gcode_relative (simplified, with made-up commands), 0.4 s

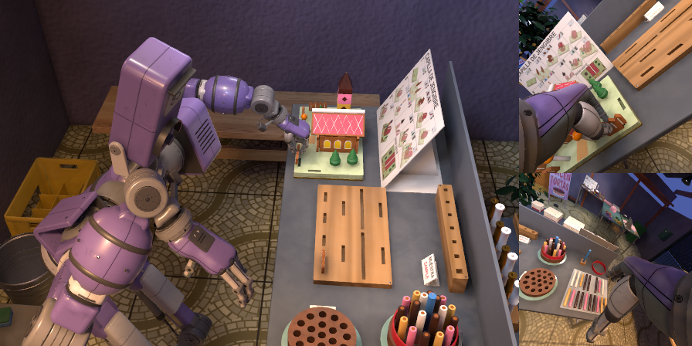R 417 -270 1284, 0 0 -100, 100 0 0, 96, tips 15 -12 123, 21 106 124, 4 106 125, -13 107 122. L 256 584 876, -3 10 -99, -96 -29 0, 0, tips 15 -39 124, 16 -57 125, 7 -44 63, -10 -42 56. Base. Camera 786 -884 2171, -31 68 -66, 92 39 -3

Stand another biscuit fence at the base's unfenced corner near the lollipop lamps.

T2 G91 G1 X3.4 Y0.9 Z-3.8 A0.9 B-3.5 C0.8 S0.0
